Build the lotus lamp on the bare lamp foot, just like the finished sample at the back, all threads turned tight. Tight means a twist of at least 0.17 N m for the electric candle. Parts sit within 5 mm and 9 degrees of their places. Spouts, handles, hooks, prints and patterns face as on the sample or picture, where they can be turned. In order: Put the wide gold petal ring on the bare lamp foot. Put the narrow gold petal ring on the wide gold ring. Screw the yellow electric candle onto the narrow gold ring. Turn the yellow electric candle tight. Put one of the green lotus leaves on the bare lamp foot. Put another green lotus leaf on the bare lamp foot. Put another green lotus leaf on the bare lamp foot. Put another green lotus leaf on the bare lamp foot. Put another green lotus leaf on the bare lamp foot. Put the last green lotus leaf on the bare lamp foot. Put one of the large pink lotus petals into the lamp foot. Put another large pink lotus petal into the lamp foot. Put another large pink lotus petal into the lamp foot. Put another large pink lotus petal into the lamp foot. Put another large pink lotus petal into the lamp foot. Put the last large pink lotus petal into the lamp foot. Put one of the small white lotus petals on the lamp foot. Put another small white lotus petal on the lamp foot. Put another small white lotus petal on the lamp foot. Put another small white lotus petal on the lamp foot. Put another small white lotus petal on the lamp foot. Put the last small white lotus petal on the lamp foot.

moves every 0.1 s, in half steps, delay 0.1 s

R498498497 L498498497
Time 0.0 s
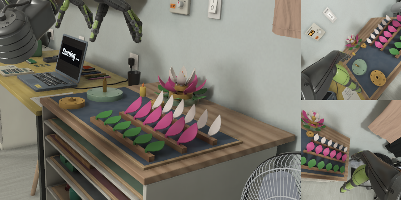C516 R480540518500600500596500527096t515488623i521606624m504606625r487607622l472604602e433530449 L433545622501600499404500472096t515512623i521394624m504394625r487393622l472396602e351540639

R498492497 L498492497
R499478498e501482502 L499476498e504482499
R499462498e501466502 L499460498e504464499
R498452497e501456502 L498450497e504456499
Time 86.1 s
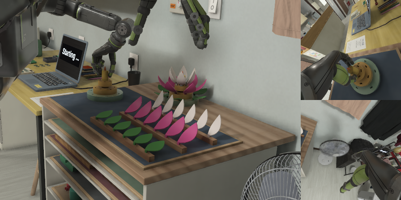C516 R512526426500600499600500508096t515488623i521606624m504606625r487607622l472604602e438519383 L458595646499600500587500452031t515476624i524431625m506430625r491460566l478461559e410526646

Li500504500m500504500
Lt500497500i500504500m500504500
Lt500497500i500505500m500504500
Lt500502500i500505500m500504500
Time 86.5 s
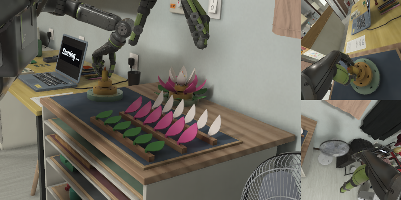C516 R512526426500600499600500508096t515488623i521606624m504606625r487607622l472604602e438519383 L459595646499600500587500451025t515475624i524435625m506434625r491460566l478461559e410526646

Li500505500m500504500
Li499500500m500504500
Lt500499500i499501499m500499500
Lt501489498i499505498m500503498r500500499l501500499
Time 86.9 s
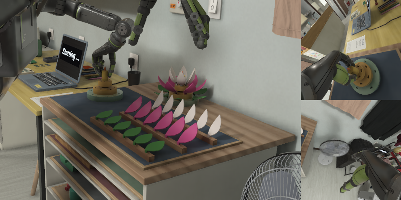C516 R511526426500600499600500508096t515488623i521606624m504606625r487607622l472604602e439519383 L458595646499600500587501452023t515477624i524438626m506439625r491460566l478461559e410526646

Lt501481496i499510497m499507497r500500497l501500497
Lt501481495i498511497m499508497
Lt502479494i498512496m499509496r500500497l501500497
Lm500509496r499500497l500500498
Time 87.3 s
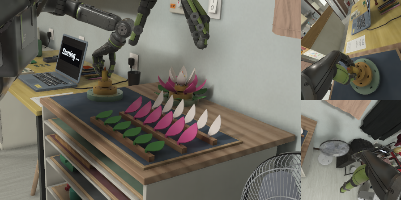C516 R512526426500600499600500508096t515488623i521606624m504606625r487607622l472604602e439519383 L459595646499600500587500451019t515473624i524439625m506439624r491460563l479461556e410526646

Lt502478494i498513496m500510496l500500498
Lt502478493r500500497l500500498
hold
Lr500499497l500499498
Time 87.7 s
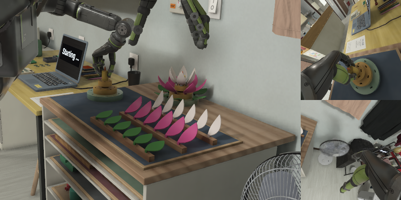C516 R512526426500600499600500508096t515488623i521606624m504606625r487607622l472604602e438519383 L458595646499600500587500451018t515473624i524440626m506439625r490460560l479460554e410526646

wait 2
L499502498i497513495r500499498l500499498
L499504498500504500500
L497508500499520498500t502477493i497514495m500511496r500499499l500499499
L497508500499540498500t502474491i497516494m500512495r499498499
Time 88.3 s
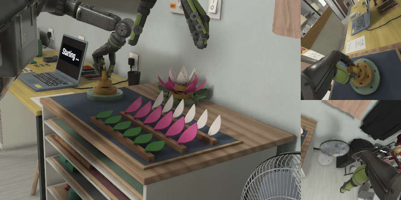C516 R511526426500600499600500508096t515488623i521606624m504606625r487607622l472604602e439519383 L459595646499600500586500449018t515473624i523440626m506439625r490458556l478459551e410526646

L497508500500564500500t503471489i497517493m499513494
L497508500498584501500t503469488i497518493m499514494
L497510500498592501500
L496510498498594501500
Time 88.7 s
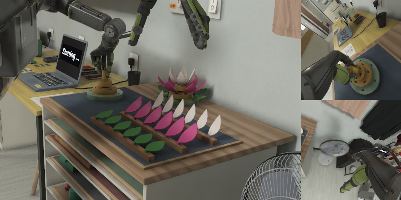C516 R511526426500600500600500508096t515488623i521606624m504606625r487607622l472604602e438519383 L459595646500600500549500413018t515472624i523440625m506440625r489457556l478458551e404523646

L496508498498594501500
L496508498498594501500
L496510498498594501500
L496510498498594501500
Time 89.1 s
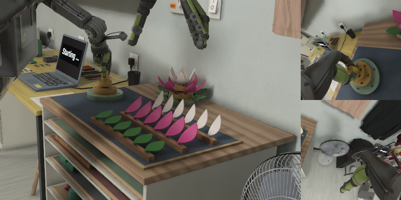C516 R511526426500600500600500508096t515488623i521606624m504606625r487607622l472604602e438519383 L459595646500600500481500402018t516472624i523440626m506440625r489457556l478458551e391514645

L496510498498594501500
L496510498497594502500
L494510499497584502500t501470488
L494510499498564501500
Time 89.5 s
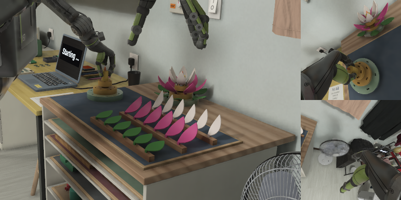C516 R511526426500600500600500508096t515488623i521606624m504606625r487607622l472604602e438519383 L459595646500600500422500437018t516472624i523439626m506440625r489457556l478458551e380502641

L494510499500540500500
hold
L493508500498504501500
hold
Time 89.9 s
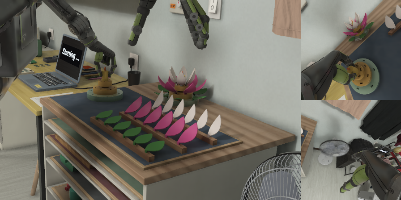C516 R511526426500600500600500508096t515488623i521606624m504606625r487607622l472604602e438519383 L459595646501600501409501458018t515472624i523439626m506439625r489457556l478458551e379497639

hold
L496504501t501484496i499510497m500507497
L496508501498496501500t500499500i500500501m500501500
L493510500498494501500t500502500i500498500m500498500
L493508500500492503500t500504499i499496499m500496500
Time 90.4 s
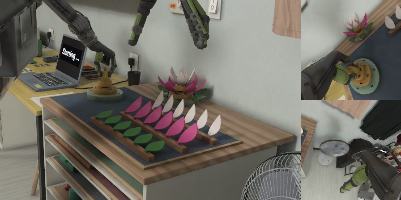C516 R511526426500600500600500508096t515488623i521606624m504606625r487607622l472604602e438519383 L459595646501600500410501457019t515473624i523439626m506439625r489457556l478458551e379497639

L496506501500478503500t500509500i500489499m500489500r500501502l500501501
L497502500501460502500t500506500i500489499m500489500r501504503l501503503
L498496501501436502500i500491499m500492500r500501505l500501504
L497494500501414502500t500499500i500498500m500498500r500501503l501501503
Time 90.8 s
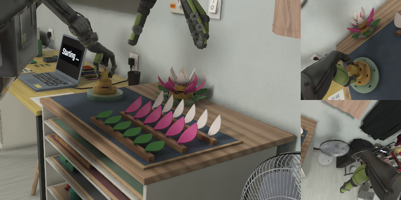C516 R511526426500600499600500508096t515488623i521606624m504606625r487607622l472604602e439519383 L458597646499600500419499442037t515480624i523428625m506428625r490459558l478460552e379500640

L499494498501406502500i501501500m500501500r500499505l500499504
L502494499501404502500l501501504
L502498499501404502500r500499503l501501504
L500498500501404502500i500501500r500500502
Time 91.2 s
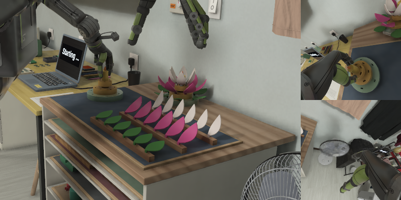C516 R511526426500600499600500508096t515488623i521606624m504606625r487607622l472604602e439519383 L458596646499600499474499404038t515479624i524426625m506427625r490459563l478460557e387510644

L500498500501404502500
L500498500502404503500r500501501
L499498498502404503500r500501501
L499498498501408502500
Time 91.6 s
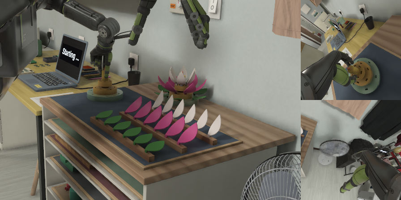C516 R511526426500600499600500508096t515488623i521606624m504606625r487607622l472604602e439519383 L458596646499600499546500411037t515479624i524427625m506427625r490459565l479461559e402522646

L500498500500426500500
L500498500500450500500
L497498500501474502500
hold
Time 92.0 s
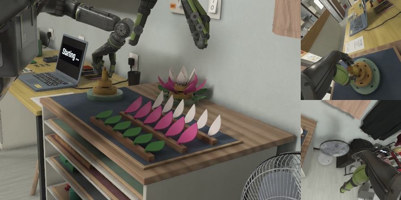C516 R512526426500600499600500508096t515488623i521606624m504606625r487607622l472604602e438519383 L459596646499600499586500449037t515479624i524427625m506427625r490460566l479461560e410527646

hold
hold
L499500498t500496500i500504500m500505500
hold
Li500504500m500505500
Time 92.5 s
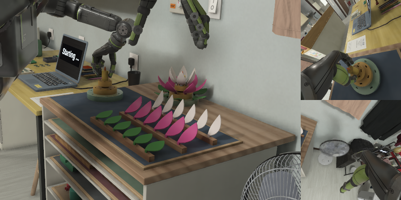C516 R512526426500600499600500508096t515488623i521606624m504606625r487607622l472604602e438519383 L458596646498600499588501452035t515478624i524428625m506428625r490460566l479461560e410528645

Lt500497500i500504500m500505500
Lt500497500i500504500m501505500
Lt500497500i500504500m501505500
Lt500502500i500504500m500505500
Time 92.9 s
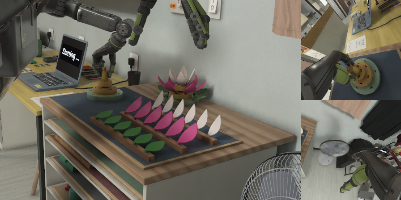C516 R512526426500600499600500508096t515488623i521606624m504606625r487607622l472604602e438519383 L458596646498600499588501452025t515475624i524434625m506435625r490460566l479461560e410528645

Lt500502500i500504500m500505500
Li500504500m499500500
Li500505500m500499499
Lt500495500i499501500m500503499
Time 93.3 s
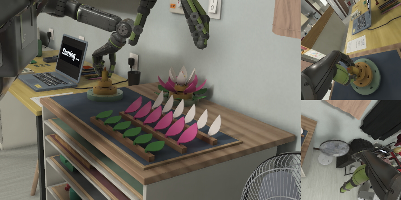C516 R511526426500600499600500508096t515488623i521606624m504606625r487607622l472604602e439519383 L458596646498600499588501452023t515476624i524438625m506438626r490460566l479461560e410528645

Lt501485497i499505498m500509497r500500498l500499498
Lt501484496i499506497r500500497l501500497
Lt502483495i499509497m499509496r500500497l501500497
Lt502481494i498510496m499511495r500500497l501500497
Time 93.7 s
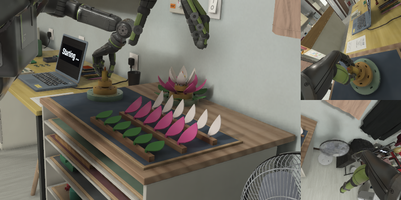C516 R512526426500600499600500508096t515488623i521606624m504606625r487607622l472604602e439519383 L458596646498600499588501452019t515473624i524439625m506440625r490460564l479461557e410528645

Lt502479494m499512495r500500497
Lt502480494i498511496r500500497l500500498
Lr500500497l500500498
Lm500511495l500500498
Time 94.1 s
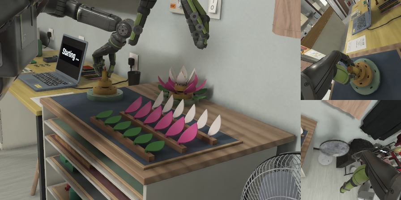C516 R511526426500600499600500508096t515488623i521606624m504606625r487607622l472604602e439519383 L458596646498600499588501452018t515473624i524439625m506440625r490460560l479461554e410528645

Li498510497r500499497l500499498
hold
L500500500
L500504500500502497500r499499499l500499499
L499506498500512497500t502478493i498511496m500512495
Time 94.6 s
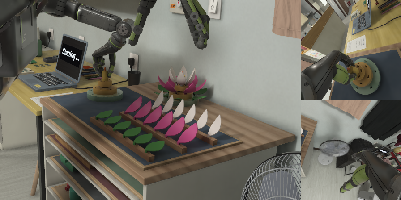C516 R511526426500600499600500508096t515488623i521606624m504606625r487607622l472604602e439519383 L458596646498600499588501452018t515473624i524439625m506440625r490459557l479460552e410528645

L500508500500528500500t502475491i498512495m499513493r500499499l500499499
L498510501498552501500t502472490i498514495m499515493r500498499
L498508501497576500500t502470489
L497508500497590500500
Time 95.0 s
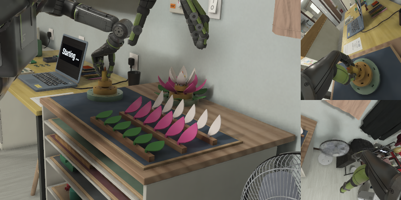C516 R511526426500600500600500508096t515488623i521606624m504606625r487607622l472604602e438519383 L458596646499600500575501434018t515473624i524439625m505441625r490458556l478459551e408526646

L497510500497594500500i497514495m500515493
L499510498497594500500
L499508498498594501500
L498510497498594501500
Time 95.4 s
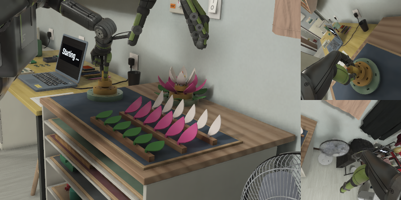C516 R511526426500600500600500508096t515488623i521606624m504606625r487607622l472604602e438519383 L459596646499600499517500401018t515473624i524439625m506440625r490457556l478459551e397518646

L498510497497594500500
L498510497497594500500
L498510497497594500500
L498510497496590501500
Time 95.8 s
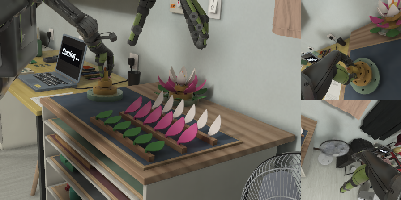C516 R511526426500600500600500508096t515488623i521606624m504606625r487607622l472604602e438519383 L459596646500600500449500414018t515473624i524439625m507440625r490457556l478459551e385504643

L495510496498574501500
L495510496498552501500
L495510496498528501500
L495510496498510501500
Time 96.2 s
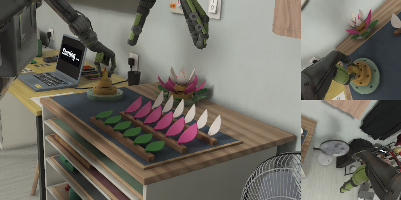C516 R511526426500600500600500508096t515488623i521606624m504606625r487607622l472604602e438519383 L459596646500600500411500454018t515473624i524439625m507440625r490457556l478459551e381496640

hold
hold
L497504500498498501500t501485496i499507498m499508497
L496508498t499500500i500501500m500501500
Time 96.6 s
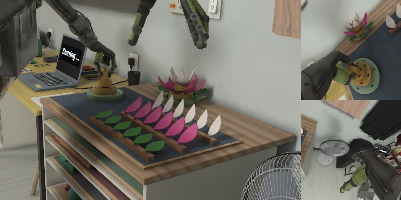C516 R511526426500600499600500508096t515488623i521606624m504606625r487607622l472604602e438519383 L459596646500600500410500457018t515473624i524439625m507440625r490457556l478459551e381495639

L493510498498496501500t500502500i500498500m500498500
L493508498498492501500t500504500i500496500m500496500
L494506499498478501500t500509500i500490500m500488500r500501502l500501501
L497500500498460501500t500505500i499489500m500488500r500503503l501503503
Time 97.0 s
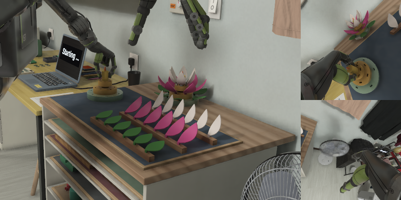C516 R511526426500600499600500508096t515488623i521606624m504606625r487607622l472604602e438519383 L458597646499600499412499452026t515476624i524435625m506436625r490457556l478459551e381496640

L499494498501436502500r500501505l501502505
L499492498501416502500i500498500m500498500r500501503
L499494498501406502500m500501500r500499504
L500494500501404502500t500499500r500500503l500500502
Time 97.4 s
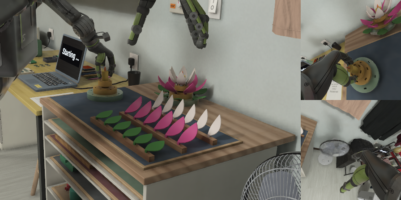C516 R511526426500600499600500508096t515488623i521606624m504606625r487607622l472604602e439519383 L458596646499600499448498414039t515480624i523426625m506426625r490459561l479461556e383502642

L500496500501404502500i500501500r500499503
L500498500501404502500r500500502l500500502
L499498498502402503500r500500502
L499498498502404503500r500501501l500500502
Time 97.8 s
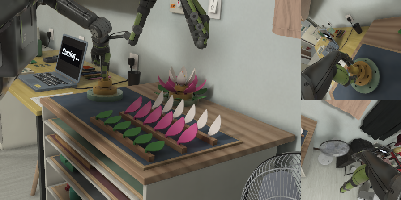C516 R511526426500600499600500508096t515488623i521606624m504606625r487607622l472604602e439519383 L458596646500600498519498402037t515479624i524427625m506427625r490458564l478461558e395516646

L500498500501404502500r500501501
L500498500501408502500r500501501
L499498498501428502500
L497498500501450502500
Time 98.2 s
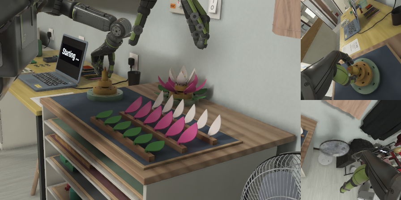C516 R512526426500600499600500508096t515488623i521606624m504606625r487607622l472604602e438519383 L459596646499600499581500442037t515479624i524427625m506427625r490460566l478461559e408528646

L497498500500474500500
hold
hold
L500500500500500500500
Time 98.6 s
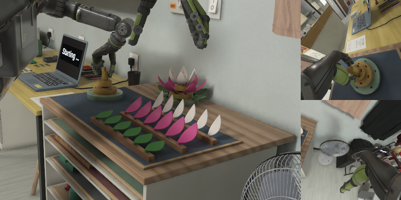C516 R511526426500600499600500508096t515488623i521606624m504606625r487607622l472604602e438519383 L458596646499600499588500452037t515479624i524427625m506427625r490460566l478461559e410528645

hold
hold
L497498500t500496500i500505500m500505500
hold
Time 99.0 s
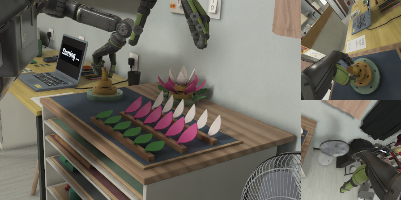C516 R512526426500600499600500508096t515488623i521606624m504606625r487607622l472604602e438519383 L459596646499600499588500452035t515478624i524428625m506428625r490460566l478461559e410529645

Lt500496500i500505500m500505500
Lt500497500i500505500m500505500
Lt500497500i500505500m500505500
Lt500497500i500505500m500505500
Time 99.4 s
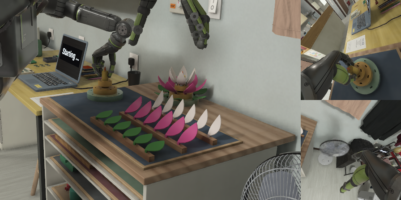C516 R512526426500600499600500508096t515488623i521606624m504606625r487607622l472604602e439519383 L458596646499600499588500452025t515475624i524435625m506434625r490460566l478461559e410529645

Lt500501500i500505500m500505500
Lt500502500i500501500m500505500
Lt501494499i500503499m500502499
Lt502481495i499509497m499507496r500500498l501500498
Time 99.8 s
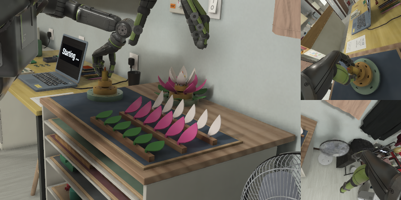C516 R511526426500600499600500508096t515488623i521606624m504606625r487607622l472604602e439519383 L458596646499600499588500452022t515476624i524438626m506439626r490460566l478461559e410529645

Lt502475493i498511496m499510495r500500497
Lt502477493i498511496l501499497
Li498512496m500510496r500500497
Lt503478493r500500497l501500498
Lt503477492m500511495r500500497l500500498
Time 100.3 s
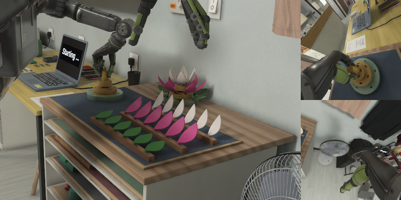C516 R512526426500600499600500508096t515488623i521606624m504606625r487607622l472604602e439519383 L458596646499600499588500452018t515472624i524439625m506439625r490460563l479460556e410529645

Lt503476492i497513496r500500497l500500498
hold
Lr500499497l500499498
hold
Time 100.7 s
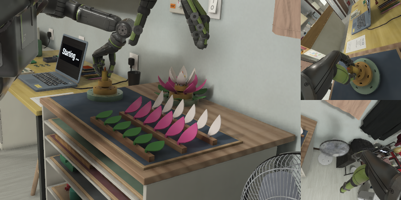C516 R512526426500600499600500508096t515488623i521606624m504606625r487607622l472604602e438519383 L458596646499600499588500452018t515472624i524439626m506439625r490460559l479460554e410529645

Li498513495l500499498
L497502500500502500500t503475492r499499499
L497506500500506500500t503474491i498514495m499512495l500499499
L497508500500520500500t503473490i497514494r499499499
L497510500499538498500t503470488i497516494m499514494r500499499
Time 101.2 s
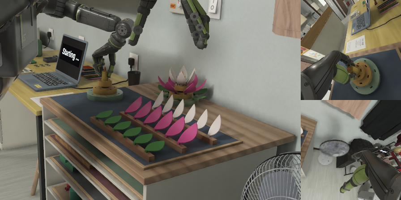C516 R511526426500600500600500508096t515488623i521606624m504606625r487607622l472604602e438519383 L458596646499600499586500449018t515472624i524439625m506440625r490458557l478459551e409528646

L498510501497564500500t503469488r500499499
L497508500497584500500
L497508500499592498500
L497510500498594501500
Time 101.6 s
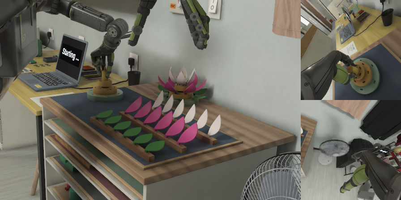C516 R511526426500600500600500508096t515488623i521606624m504606625r487607622l472604602e438519383 L459596646500600499557499418017t514472624i524439625m506440625r490457556l478458551e404524646

L497510500498594501500
L497510500497594500500
L496510498497594500500
L496510498497594500500
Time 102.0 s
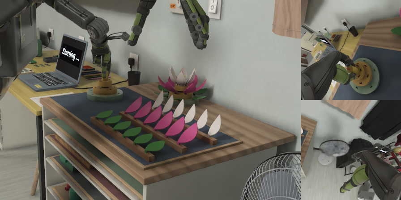C516 R511526426500600500600500508096t515488623i521606624m504606625r487607622l472604602e438519383 L459596646500600500490499401017t514472624i524439625m506440625r490457556l478458551e392512645

L496510498498594501500
L496510498498594501500
L496510498497582500500
L496510498497562500500
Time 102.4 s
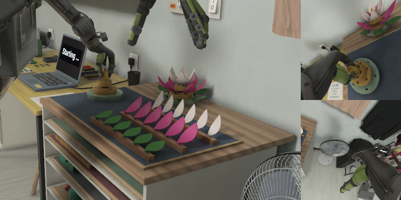C516 R511526426500600500600500508096t515488623i521606624m504606625r487607622l472604602e438519383 L459596646500600500427500431017t514472624i524439625m506440625r490457556l478458551e383498641

L496510498498540501500
L496510498498518501500
Li497517493
hold
